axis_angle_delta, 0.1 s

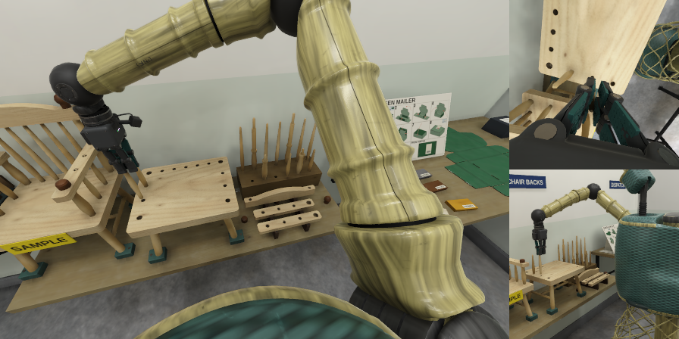R 670 139 397, 0 0 -100, -99 17 0, 9. Base. Head -24 43. Camera 126 -33 780, 67 -30 -68, -40 -92 0

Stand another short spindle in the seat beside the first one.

position: 0.0 -0.1 -0.9; gripper: 0.0
base: 0.0 0.0 0.0
head: 0.1 0.0
